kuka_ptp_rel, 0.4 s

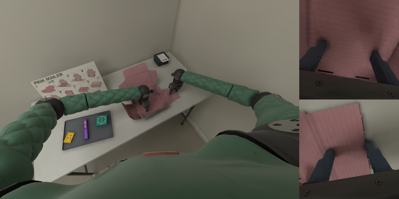R joints 30 50 -57 93 57 -74 19, 679 -363 15, -2 6 -100, 29 -95 -6, 57. L joints 53 19 -96 93 53 -76 8, 598 -86 15, 0 1 -100, -96 -29 0, 80. Torso joints 916. Base. Camera 128 -19 881, 51 -12 -85, -23 -97 0

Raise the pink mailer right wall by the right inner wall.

R: PTP_REL {A1 0.48, A2 0.76, A3 0.44, A4 3.04, A5 0.21, A6 -2.02, A7 1.84}
R: GRIP(55.6)
L: PTP_REL {A1 0.00, A2 0.10, A3 0.00, A4 0.13, A5 -0.04, A6 0.03, A7 0.03}
